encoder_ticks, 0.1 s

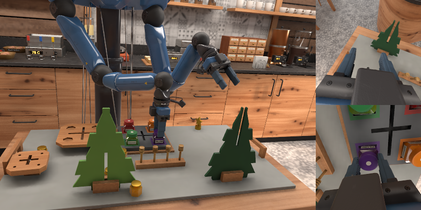R joints -48 35 67 0 -103 133, 454 197 85, 0 0 -100, -100 -9 0, 43. L joints 26 17 132 0 -97 -13, 541 438 328, 71 34 -62, 30 -94 -17, 56. Torso joints 665. Base. Camera 1350 -46 541, -91 23 -34, 22 97 8
1503,2449,2816,2047,877,3556,43,2342,2241,3550,2051,942,1901,56,665,0,0,2048

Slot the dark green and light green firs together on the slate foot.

1504,2450,2814,2048,877,3772,33,2342,2241,3549,2051,942,1901,56,665,0,0,2048
